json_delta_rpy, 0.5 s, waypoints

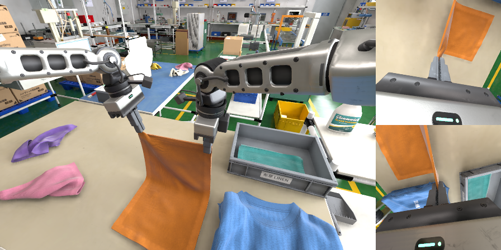R 480 102 218, 7 0 -100, 100 1 7, 3. L 484 323 229, 7 -26 -96, -100 -3 -6, 2. Base. Head 20 34. Camera 123 31 541, 77 28 -57, 34 -94 0

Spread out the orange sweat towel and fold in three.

{"right": {"position": {"x": 34.9, "y": -2.1, "z": -36.0}, "rotation": {"roll": 0.1, "pitch": -4.4, "yaw": -0.1}, "grip": 0.00}, "left": {"position": {"x": 34.2, "y": -0.3, "z": -36.0}, "rotation": {"roll": 0.6, "pitch": -4.0, "yaw": 0.7}, "grip": 0.00}, "base": {"forward": -0.2, "left": 0.0, "turn_left": 0.0}}
